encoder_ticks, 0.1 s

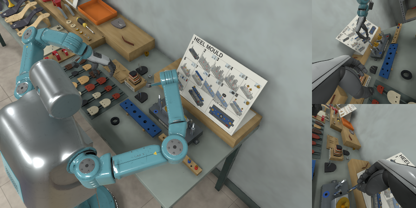R joints 110 33 -75 90 83 -68 16, 622 -83 200, 6 5 -100, 74 66 8, 0, tips 15 38 124, 24 50 125, 6 54 126. L joints 123 59 -75 132 91 -80 47, 441 165 223, 0 0 -100, -87 50 0, 44, tips 15 -17 124, 24 -76 125, 7 -76 125. Torso joints 172. Base. Camera 2 -719 1176, 41 48 -78, 75 -66 -1
3300,2426,1194,3068,2995,1279,2235,0,15,38,124,24,50,125,6,54,126,3447,2719,1197,3552,3085,1137,2584,44,15,-17,124,24,-76,125,7,-76,125,172,0,0,2048

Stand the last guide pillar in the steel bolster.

3248,2418,1166,3086,2921,1331,2287,0,16,43,123,23,47,124,6,50,124,3447,2719,1197,3553,3085,1137,2584,44,15,-17,125,24,-76,125,7,-76,125,172,0,0,2048
